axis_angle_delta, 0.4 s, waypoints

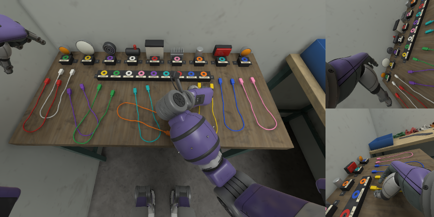R 486 -144 42, 76 -8 -64, -11 -99 0, 14, tips 15 27 124, 15 67 125, 6 44 74, -10 41 66. L 464 383 221, 26 40 -88, -90 44 -7, 72, tips 15 12 123, 15 -105 124, 6 -44 75, -10 -40 67. Base. Head 0 62. Camera 155 0 483, 47 0 -88, 0 -100 0

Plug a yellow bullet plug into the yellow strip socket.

right position: 1.8 -1.2 -1.9; rotation: 0.45 0.60 0.66 0.3; gripper: 1.4; thumb: 0.0 0.1 0.0; index: 0.0 -0.1 0.0; middle: 0.0 0.0 -0.1; ring: 0.0 0.0 0.0
left position: 0.0 0.0 0.0; gripper: 7.2; thumb: 0.0 0.0 0.0; index: 0.0 0.0 0.1; middle: 0.0 0.0 0.0; ring: 0.0 0.0 0.1
base: 0.0 0.0 0.0
